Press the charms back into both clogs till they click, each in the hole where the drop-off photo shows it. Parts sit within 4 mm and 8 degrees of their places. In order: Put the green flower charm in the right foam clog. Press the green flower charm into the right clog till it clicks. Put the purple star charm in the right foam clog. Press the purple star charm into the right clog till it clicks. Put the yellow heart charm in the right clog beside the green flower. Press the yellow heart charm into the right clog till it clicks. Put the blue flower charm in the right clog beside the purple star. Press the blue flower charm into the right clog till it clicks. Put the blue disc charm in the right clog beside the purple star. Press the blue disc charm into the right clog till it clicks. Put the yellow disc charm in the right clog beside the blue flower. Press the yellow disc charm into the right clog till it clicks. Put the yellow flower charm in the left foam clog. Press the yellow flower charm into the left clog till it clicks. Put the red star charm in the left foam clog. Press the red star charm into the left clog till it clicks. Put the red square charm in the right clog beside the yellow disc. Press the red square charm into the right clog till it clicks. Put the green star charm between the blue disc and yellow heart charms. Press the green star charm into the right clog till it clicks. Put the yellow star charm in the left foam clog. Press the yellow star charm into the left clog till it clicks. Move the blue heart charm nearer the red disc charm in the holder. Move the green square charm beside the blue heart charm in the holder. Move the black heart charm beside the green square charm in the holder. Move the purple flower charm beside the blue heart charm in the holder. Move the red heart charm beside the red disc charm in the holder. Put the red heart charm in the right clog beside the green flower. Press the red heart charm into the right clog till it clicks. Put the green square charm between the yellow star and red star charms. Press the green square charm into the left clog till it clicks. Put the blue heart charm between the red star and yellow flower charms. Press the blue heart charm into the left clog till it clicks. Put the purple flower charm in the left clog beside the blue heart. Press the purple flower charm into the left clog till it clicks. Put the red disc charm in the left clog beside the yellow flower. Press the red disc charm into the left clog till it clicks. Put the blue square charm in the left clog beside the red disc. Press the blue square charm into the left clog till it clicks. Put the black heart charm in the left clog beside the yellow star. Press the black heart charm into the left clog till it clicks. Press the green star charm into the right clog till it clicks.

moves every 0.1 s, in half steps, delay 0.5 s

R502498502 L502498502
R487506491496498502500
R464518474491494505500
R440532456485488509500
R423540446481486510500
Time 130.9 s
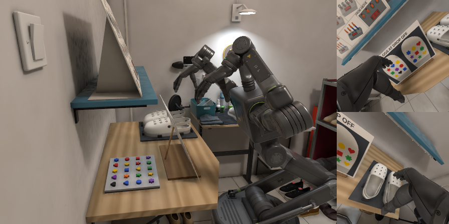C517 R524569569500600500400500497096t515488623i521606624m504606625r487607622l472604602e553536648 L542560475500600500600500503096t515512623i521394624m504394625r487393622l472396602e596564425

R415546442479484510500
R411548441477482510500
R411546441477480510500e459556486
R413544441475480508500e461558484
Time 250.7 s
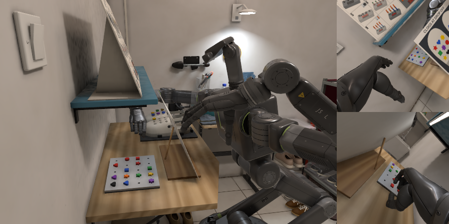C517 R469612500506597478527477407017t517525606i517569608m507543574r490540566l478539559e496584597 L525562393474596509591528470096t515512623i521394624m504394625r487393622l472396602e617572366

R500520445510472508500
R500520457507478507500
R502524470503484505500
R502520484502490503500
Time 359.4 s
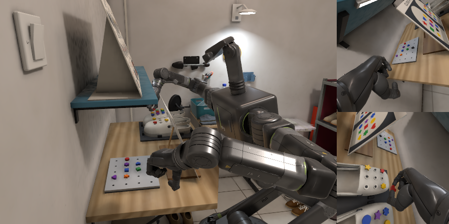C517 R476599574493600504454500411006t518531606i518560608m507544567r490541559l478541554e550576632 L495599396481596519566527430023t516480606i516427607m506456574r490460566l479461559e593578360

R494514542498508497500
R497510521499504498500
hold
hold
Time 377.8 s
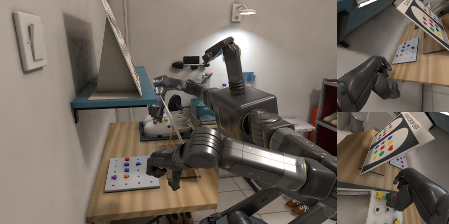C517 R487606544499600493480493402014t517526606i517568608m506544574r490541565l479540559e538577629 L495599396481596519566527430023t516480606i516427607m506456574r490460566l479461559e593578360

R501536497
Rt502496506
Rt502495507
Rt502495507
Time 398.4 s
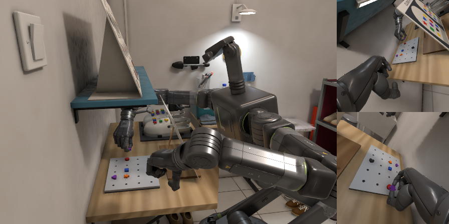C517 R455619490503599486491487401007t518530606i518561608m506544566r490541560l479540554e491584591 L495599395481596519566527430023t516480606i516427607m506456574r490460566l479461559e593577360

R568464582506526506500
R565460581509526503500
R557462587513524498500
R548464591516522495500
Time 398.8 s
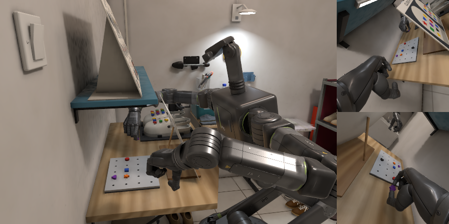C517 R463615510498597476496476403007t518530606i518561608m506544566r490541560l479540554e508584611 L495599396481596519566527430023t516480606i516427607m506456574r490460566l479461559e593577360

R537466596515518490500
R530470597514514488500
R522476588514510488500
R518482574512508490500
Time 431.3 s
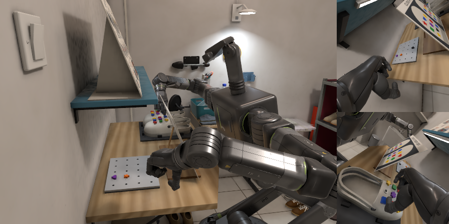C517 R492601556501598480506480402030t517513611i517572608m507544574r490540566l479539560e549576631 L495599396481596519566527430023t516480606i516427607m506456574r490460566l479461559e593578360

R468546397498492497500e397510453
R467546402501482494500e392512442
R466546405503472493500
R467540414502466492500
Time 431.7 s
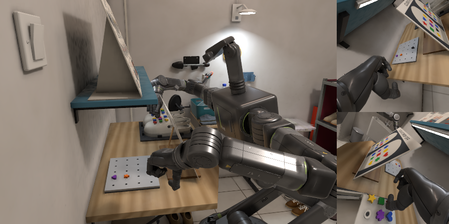C517 R483602539495597475488475404022t516521607i517572608m507544574r490540566l479539560e540577629 L496599396481596519566527430023t516480606i516427607m506456574r490460566l479461559e593577360

R473534422503464491500
R480526429504464492500
R488522427507462496500e425512408
R497520423506462498500e432506404
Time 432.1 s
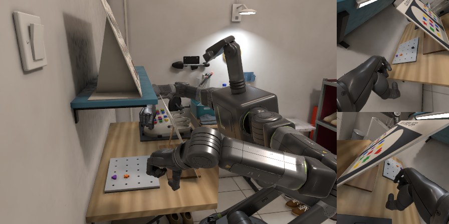C517 R477611519501597475495475403021t516522607i517572608m507544574r490540566l479539560e520579620 L495599396481596519566527430023t516480606i516427607m506456574r490460566l479461559e593577360

R504516418508462502500
R512510416509464503500
R518508411511464505500
R523504408512464507500e460488378
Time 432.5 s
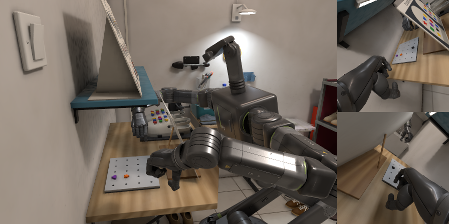C517 R471618501514597480521478405021t516522607i517572608m507544574r490540566l479539560e497584598 L495599396481596519566527430023t516480606i516427607m506456574r490460566l479461559e593577360

R526500409513466508500e470480378
R528500415513468508500e481478383
R527502425511472510500e489484395
R521506441508478509500e496490414
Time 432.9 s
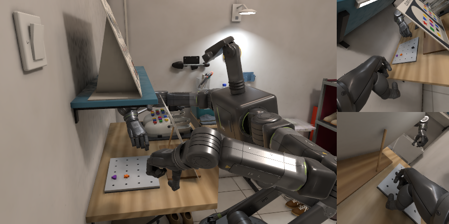C517 R473621484517598491545484412021t516522607i517572608m507544574r490540566l479539560e485584577 L495599395481596519566527430023t516480606i516427607m506456574r490460566l479461559e593577360

R516512459504486507500e501498440
R509512477502492503500
R506508491
hold
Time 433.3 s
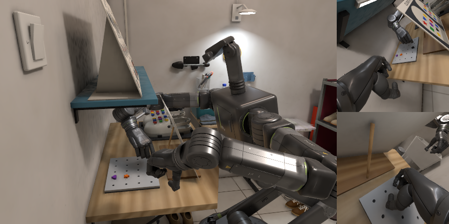C517 R477622469513599502563493423021t516522607i517572608m507544574r490540566l479539560e481581559 L495599395481596519566527430023t516480606i516427607m506456574r490460566l479461559e593577360

hold
hold
hold
hold
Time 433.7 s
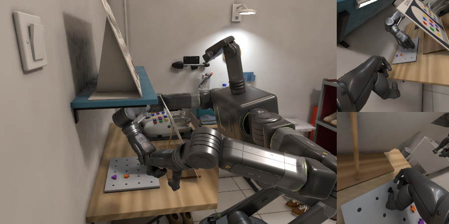C517 R480624461509599506570498429021t516522607i517572608m507544574r490540566l479539560e481580546 L495599395481596519566527430023t516480606i516427607m506456574r490460566l479461559e593577360

R501498504
hold
hold
hold
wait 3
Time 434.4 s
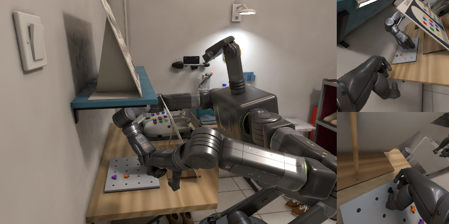C517 R480624461509599506570498429021t516522607i517572608m507544574r490540566l479539560e481581545 L495599395481596519566527430023t516480606i516427607m506456574r490460566l479461559e593577360

R501516502500496500500t501504500i500494500
R500530500500492500500
R502530499i500494500
R501514502t500502500i501494500
R502504503499500503500t500502500i501494500
R502500503t500502500i501494500
Rt501503500i501494500
Rt501504500i500499500
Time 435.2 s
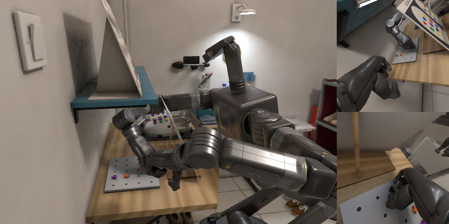C517 R480628461509599506572498431016t517525607i517568608m507544574r490540566l479539560e481582544 L495599395481596519566527430023t516480606i516427607m506456574r490460566l479461559e593577360

Rt500505500i500500499
Rt500500499i500498499
Rt500502499i501495498m500500498r500501498l500500498
Rt500501499i501494498m500500497r500500497l501500497
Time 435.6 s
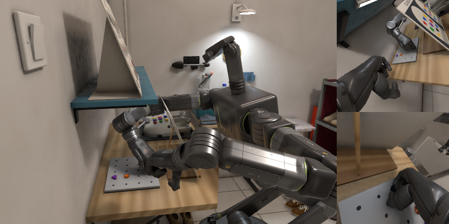C517 R480629461508599506573499431010t517527607i518561608m507544574r490540566l479539560e481583544 L495599396481596519566527430023t516480606i516427607m506456574r490460566l479461559e593577360

Rm500500497
Rm500500497r500500497l501501497
Rm500500497r500500497
Rm500500497
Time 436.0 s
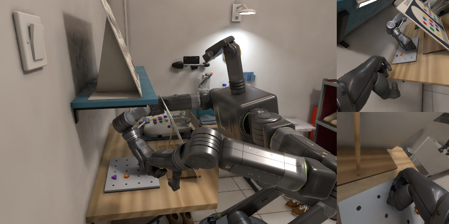C517 R480630461508599507573499431007t518530607i518561608m507544574r490540566l479539560e481583544 L495599395481596519566527430023t516480606i516427607m506456574r490460566l479461559e593577360

R501492502m500500497r500501498l500501498
R501482504
R499468510499504498500
R495460522498508497500
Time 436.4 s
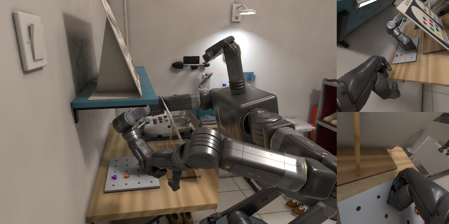C517 R480630461508599507573499431006t518530606i518559608m507544570r490540563l479539556e481583544 L495599395481596519566527430023t516480606i516427607m506456574r490460566l479461559e593577360

R490464543494516494500i500497498r499501499e496488553
R483474561490524492500i500497499m500500501r499500500e499498582
R480486578489530490500l500500501e508510603
R478492586488532489500e516516609
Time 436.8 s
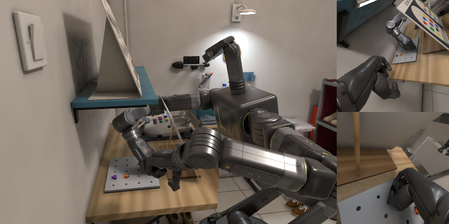C517 R480628461508599506572499431006t518530606i518559608m507544566r491541560l479541554e481582545 L495599395481596519566527430023t516480606i516427607m506456574r490460566l479461559e593577360

R480492590489534490500l500499501e526514612
R482492589492536491500e530510607
R483488588493538493500e538506605
R485486586493536493500e544502600
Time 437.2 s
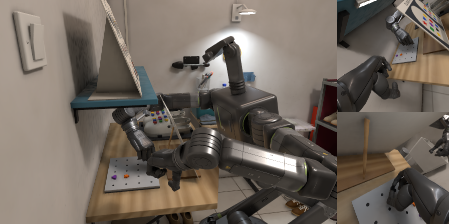C517 R478622468512599502565494424006t518530606i518559608m507544566r490541559l479541553e481581555 L495599395481596519566527430023t516480606i516427607m506456574r490460566l479461559e593577360

R493482584494536494500
R499482582495536496500
R506480578497538499500
R509480573498538501500
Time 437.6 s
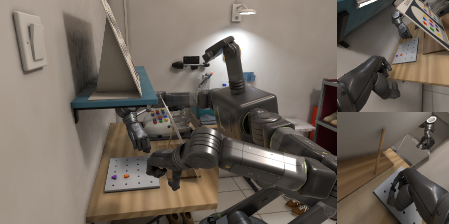C517 R474621484517598491545484412006t518530606i518560609m507544567r490541560l478540555e485583577 L495599396481596519566527430023t516480606i516427607m506456574r490460566l479461559e593577360

R518478567499538503500
R523476564502536503500
R527472563502536503500
R532470563505538504500
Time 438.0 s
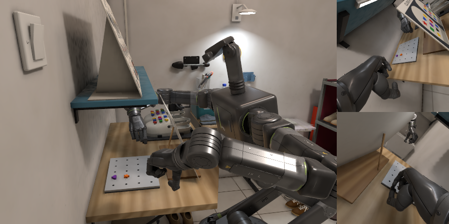C517 R471617503517597481517478404006t518530606i518560609m507544567r490541560l478540555e499583602 L495599396481596519566527430023t516480606i516427607m506456574r490460566l479461559e593577360

R534470566507538503500i501496498
R536468570510536501500
R539466577512534497500r500501499l501501499
R540462583513534494500m500500499
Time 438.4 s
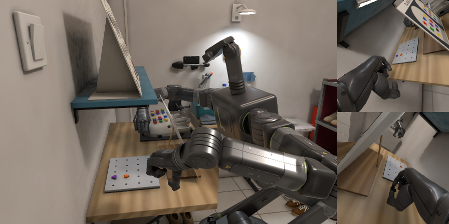C517 R475613516509597478492479403006t518530606i518560609m507544567r490541560l478540555e514580616 L495599396481596519566527430023t516480606i516427607m506456574r490460566l479461559e593577360

R543462591513534494500
R543468591512530492500
R539474582511524491500
R533480572508520490500
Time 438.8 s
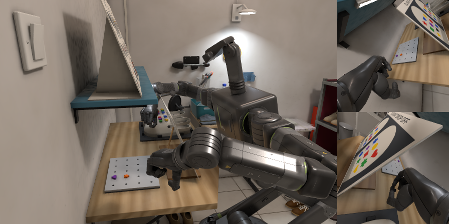C517 R480608528503598481469482406006t518530606i518559608m507544567r490541560l478540555e526577624 L495599396481596519566527430023t516480606i516427607m506456574r490460566l479461559e593577360

R525490553507514493500e546510508
R517500537506510494500
R509502521t499500499
Rm500500501r500500501l500499501
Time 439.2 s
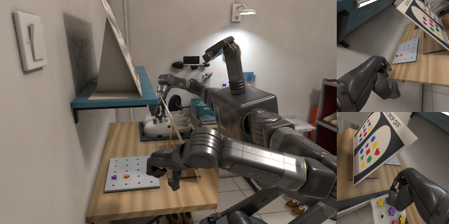C517 R488601546503599488448491415006t518530606i518559608m507544566r490542559l479541554e545576631 L495599396481596519566527430023t516480606i516427607m506456574r490460566l479461559e593577360

R501500502500500500500
hold
hold
hold
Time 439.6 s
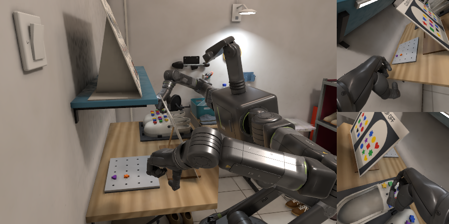C517 R494599558507599492438498422006t518530606i518559608m507544566r490542559l479541554e557578632 L496599396481596519566527430023t516480606i516427607m506456574r490460566l479461559e593577360

hold
hold
hold
R500498500
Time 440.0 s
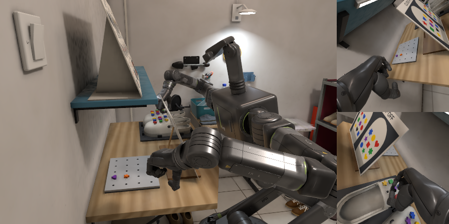C517 R494599558507599492438499422007t517529606i518559608m507544567r490542560l478540555e557578632 L495599396481596519566527430023t516480606i516427607m506456574r490460566l479461559e593577360

R499498498
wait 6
R503520501500502500500
R503538501
R501538502500502500500t501501500m500500501
R501526502
R501516502
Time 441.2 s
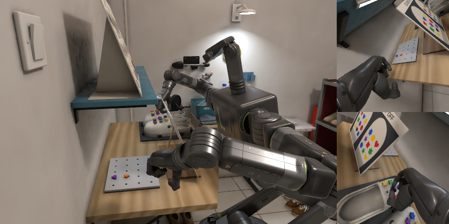C517 R494599558507599492438499422007t517529606i518559608m507544567r490542560l478540555e557578632 L495599396481596519566527430023t516480606i516427607m506456574r490460566l479461559e593577360

R502510499
R500504500
hold
hold
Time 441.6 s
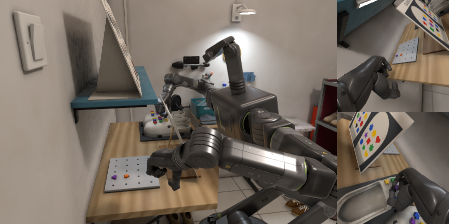C517 R494605558507599492437499422007t517529606i518559608m507544567r490542560l478540555e559578633 L496599396481596519566527430023t516480606i516427607m506456574r490460566l479461559e593577360

hold
R500498500501508502500
R500498500499512503500
R500498500498510501500
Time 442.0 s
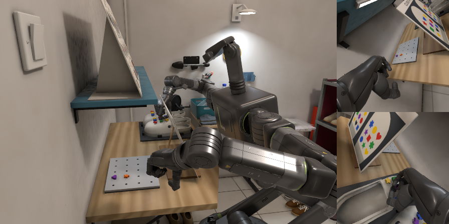C517 R494608558507599492437499423007t518530607i518559608m507544568r490542560l478540555e560578633 L496599396481596519566527430023t516480606i516427607m506456574r490460566l479461559e593577360

hold
hold
R499502498i500498499
R502504499i500499500
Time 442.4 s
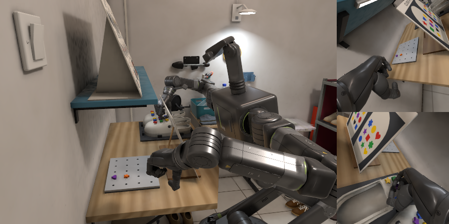C517 R494608558506600492433498425007t518529607i518559608m507544568r490542560l478540555e561578633 L495599396481596519566527430023t516480606i516427607m506456574r490460566l479461559e593577360

Rt500499500i500501500
R500500500t500498500i500501500
R500484500501488504500t500497501i500502500
R501470497500478507500t500497500i500503500
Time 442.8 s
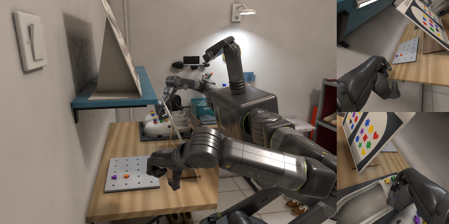C517 R494608558506599491432498427007t518529607i518559608m507544568r490542560l478540555e562578633 L496599396481596519566527430023t516480606i516427607m506456574r490460566l479461559e593577360

R496472483499472510500t499495500i499506500m500500501r500500501l500500501
R492484469499472510500t499498500i499506500m500500503r500500502l500500502
R492496474499482506500t499501500m500500504
R496502491499492503500m500500504r500500502l500500502
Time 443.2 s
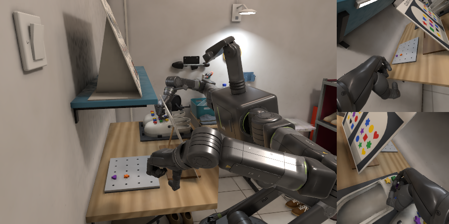C517 R494607558505600492434497425009t518528607i518560608m507544568r490542560l478540555e561578633 L496599396481596519566527430023t516480606i516427607m506456574r490460566l479461559e593577360

R500506500r500500502
R501508502m499500502r500500502l500500502
R503510501r500500502l501500501
R501516502l501500501
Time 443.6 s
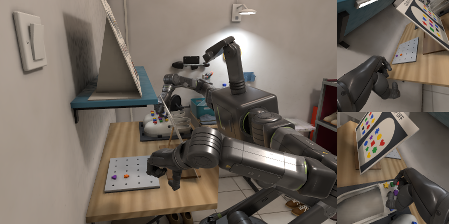C517 R493604554501600492448494415016t517525607i517567608m507543571r490542562l478540556e555577632 L495599396481596519566527430023t516480606i516427607m506456574r490460566l479461559e593577360

R500528500i500500499r500499501
R502544499r500499501l500499501
R502542499499500498500t501498503
hold
